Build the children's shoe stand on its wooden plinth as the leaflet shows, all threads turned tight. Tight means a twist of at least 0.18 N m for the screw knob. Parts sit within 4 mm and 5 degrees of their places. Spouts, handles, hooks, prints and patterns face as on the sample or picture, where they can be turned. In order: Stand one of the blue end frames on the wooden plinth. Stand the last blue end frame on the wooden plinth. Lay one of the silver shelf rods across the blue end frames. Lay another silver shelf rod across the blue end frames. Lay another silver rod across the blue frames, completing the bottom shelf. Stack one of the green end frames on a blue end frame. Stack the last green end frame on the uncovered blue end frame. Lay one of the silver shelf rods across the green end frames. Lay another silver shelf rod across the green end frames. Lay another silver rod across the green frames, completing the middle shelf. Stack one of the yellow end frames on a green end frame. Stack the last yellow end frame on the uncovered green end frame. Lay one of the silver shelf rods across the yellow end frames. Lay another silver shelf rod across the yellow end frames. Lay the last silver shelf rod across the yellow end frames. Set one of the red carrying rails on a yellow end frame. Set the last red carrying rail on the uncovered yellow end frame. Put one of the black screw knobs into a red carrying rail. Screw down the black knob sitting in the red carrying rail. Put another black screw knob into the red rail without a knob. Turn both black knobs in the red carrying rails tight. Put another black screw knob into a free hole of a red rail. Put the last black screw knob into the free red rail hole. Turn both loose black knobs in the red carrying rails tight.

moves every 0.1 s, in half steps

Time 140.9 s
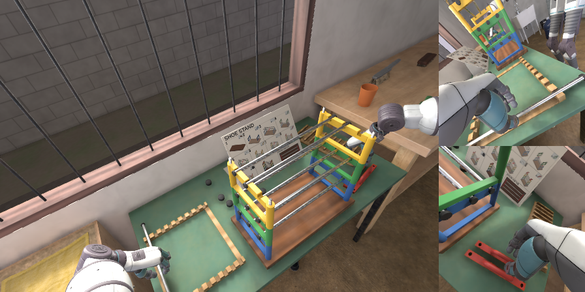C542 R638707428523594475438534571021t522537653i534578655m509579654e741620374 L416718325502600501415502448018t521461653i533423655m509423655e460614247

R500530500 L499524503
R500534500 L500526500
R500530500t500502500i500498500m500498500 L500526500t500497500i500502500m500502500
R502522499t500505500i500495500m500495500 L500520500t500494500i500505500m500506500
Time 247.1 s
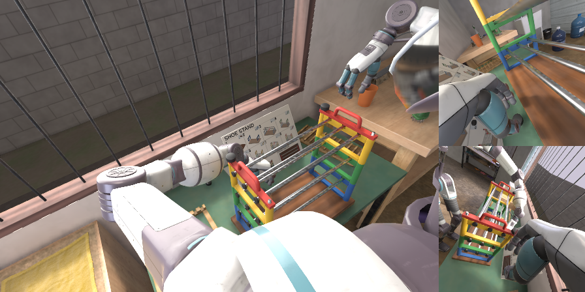C542 R615620439500600501403500476038t521529653i534587655m509588654e704584363 L524713412507599487411500455038t521471653i533413654m509413654e426610335

hold
hold
L500506500
L499514503
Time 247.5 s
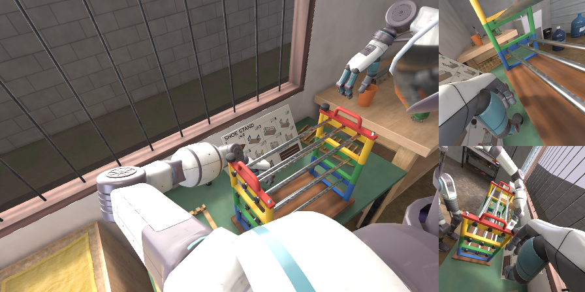C542 R615620439500600501403500476038t521529653i534587655m509588654e704584363 L523714412507599487411500455038t521471653i533413654m509413654e426610335

L499528503
L500536500
L501542497
L500538500t500498500i500501500m500501500e512520503
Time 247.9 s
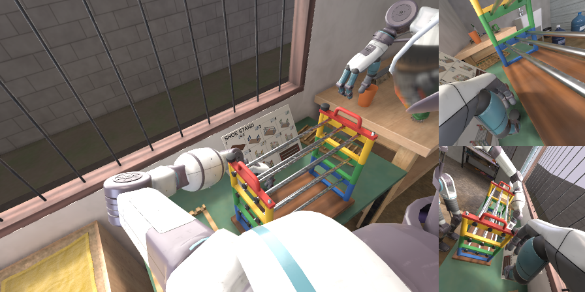C542 R615621439500600501403501476038t521529653i534587655m509588654e704584363 L523721412507599487411500455038t521471653i533413654m509413654e428615335

L500526500t500495500i500504500m500504500
L498512501t500495500
Lt500495500i500504500m500504500
Lt500496500i500504500m500504500
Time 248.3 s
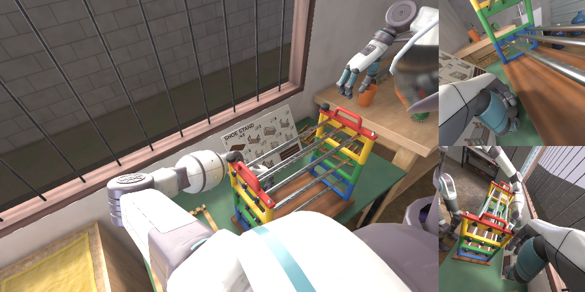C542 R615621439500600501403500476038t521529653i534587655m509588654e704584363 L523724412507599487411500455028t522465653i533417654m509418654e429617335

Lt500496500i500504500m500504500
Lt500500499i500499500m499500500
Lt500495499i500501500m499501500
Lt500491498i500503499m500503499
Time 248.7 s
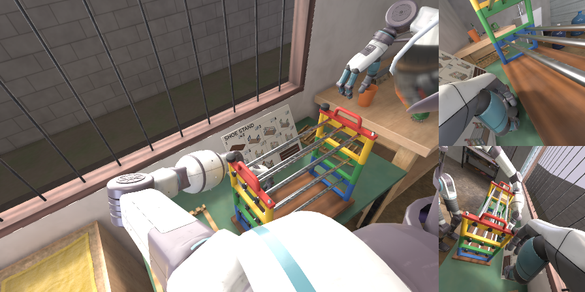C542 R615621439500600501403500476038t521529653i534587655m509588654e704584363 L523724412507599487411500455026t522464653i533418655m509418654e429617335

Lt501488497i500505498m500505498
Lt501490497
Lt501489497i499506499m500506498
Lt501490498
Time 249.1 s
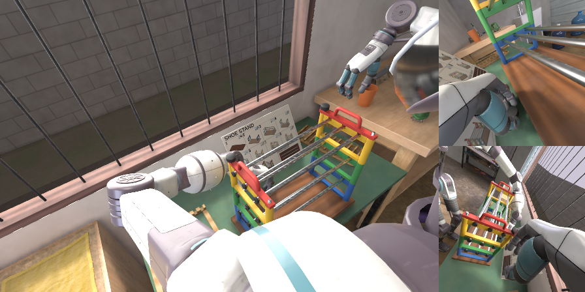C542 R615621439500600501403500476038t521529653i534587655m509588654e704584363 L523724412507599487411500455024t522463653i534418654m509419654e429617335

L501496502
L500478500
L500454500
L500424500e479448503
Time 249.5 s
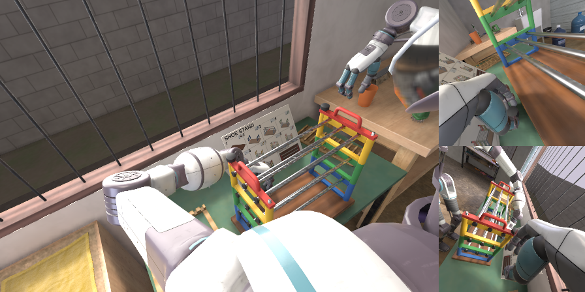C542 R615620439500600501403500476038t521529653i534587655m509588654e704584363 L523717412507599487411500455024t522463653i534419654m509419654e428614335

L500404500498498501500e475434503
L498390501498494501500e473426499
L500388500498492501500e473426495
L500384500500490500500e473424493
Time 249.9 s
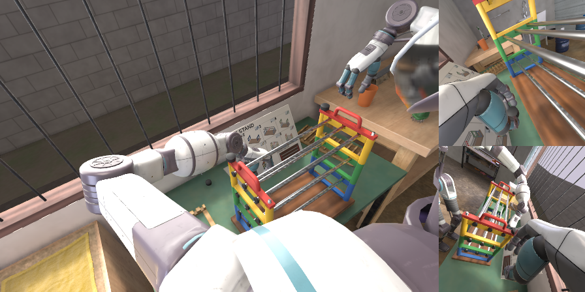C542 R615620439500600501403500476038t521529653i534587655m509588654e704584363 L523695412507599487413500451024t522463653i534419654m509419654e422599335

L500386500499488498500e476426491
L500386500499486498500e477424488
L499384503500484500500e481422487
L499388498498484501500e483426486
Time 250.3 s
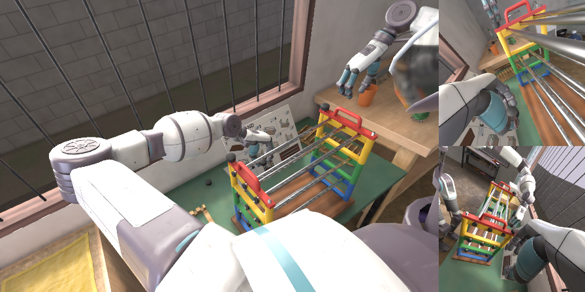C542 R615621439500600501403500476038t521529653i534587655m509588654e704584363 L523671412509599488418500442024t522463653i534419654m509419654e417583332

L499386498497482499500e484428483
L500386500500484500500e487428482
L498386501500484500500e489430481
L500386500500484500500e492430482
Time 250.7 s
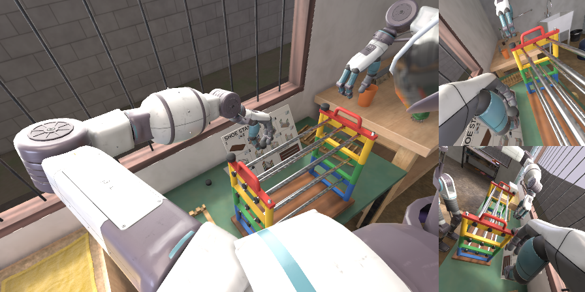C542 R615620439500600501403500476038t521529653i534587655m509588654e704584363 L523646412510599490426501432024t522463653i534419654m509419654e414567329

L505390498500484500500e497432484
L523394496500484500500e505432491
L544404491500484500500e517430503
L574436479498484501500e532438523
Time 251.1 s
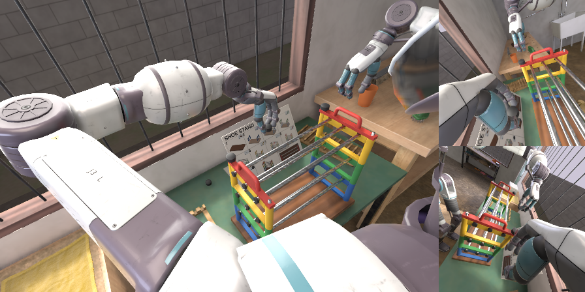C542 R615621439500600501403501476038t521529653i534587655m509588654e704584363 L529626411512599491435501424024t522463653i534419654m509419654e415553327

L596456474500484500500e545442536
L608472472500484500500e557446547
L609482470500482500500e564454552
L608478471500482500500e570458552
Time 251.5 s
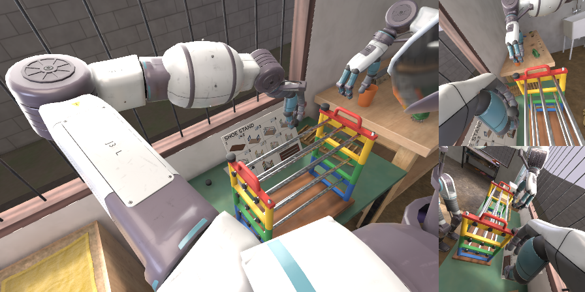C542 R615621439500600501403500476038t521529653i534587655m509588654e704584363 L552619405513599492445501417024t522463653i534419654m509419654e426542336

L608480471500484500500e575462554
L609482470500484500500e580466556
L609484470502482499500e587472555
L610478472502484499500e591470551
